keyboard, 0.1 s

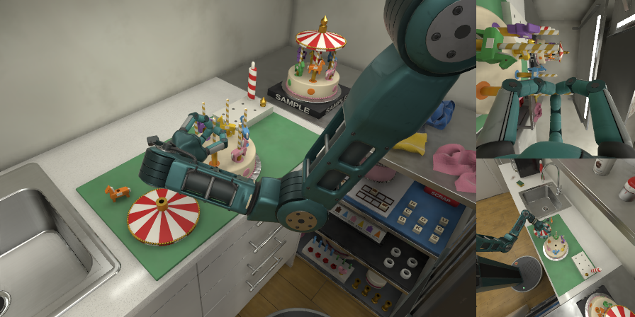R -52 456 634, 48 1 88, 43 -87 -23, 4, tips 0 -8 137, 6 3 138, -14 8 137. Base. Camera 654, 2 66 75, 100 -2 0

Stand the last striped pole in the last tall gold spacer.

> f5 x4
